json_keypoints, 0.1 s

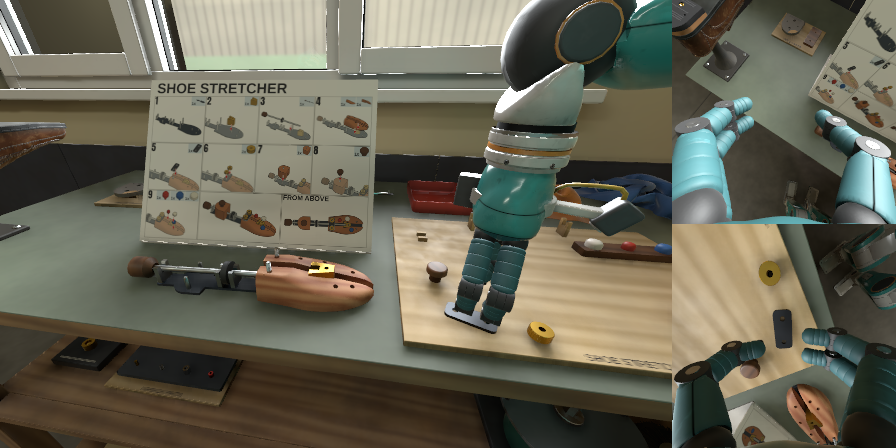R 398 -197 46, -1 0 -100, -78 63 1, 36, tips 0 -27 130, 12 25 130, -12 25 130. L 507 349 258, 60 16 -79, 26 -97 0, 69, tips 0 44 145, 12 -43 147, -12 -43 147. Base. Head -7 28. Camera 197 -11 252, 88 -11 -46, -12 -99 0
{"right": {"points": [399.7, -197.4, 166.4, 419.6, -214.4, 46.0, 376.3, -179.4, 46.8], "thumb": [0.0, -27.4, 129.6], "index": [11.5, 25.3, 130.2], "middle": [-11.5, 25.4, 130.2]}, "left": {"points": [434.9, 330.0, 352.5, 518.1, 305.7, 258.3, 495.2, 392.1, 258.1], "thumb": [0.0, 43.9, 145.5], "index": [11.5, -42.6, 146.7], "middle": [-11.5, -42.5, 146.6]}, "base": [0.0, 0.0, 0.000], "head": [-0.121, 0.480]}

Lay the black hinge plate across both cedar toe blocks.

{"right": {"points": [400.9, -196.5, 154.7, 421.1, -213.3, 34.4, 377.5, -178.7, 35.1], "thumb": [0.0, -27.2, 129.6], "index": [11.5, 25.6, 130.3], "middle": [-11.5, 25.7, 130.3]}, "left": {"points": [434.8, 329.8, 353.3, 518.1, 305.4, 259.2, 495.1, 392.1, 259.0], "index": [11.5, -42.7, 146.7], "middle": [-11.5, -42.9, 146.7]}, "head": [-0.120, 0.480]}
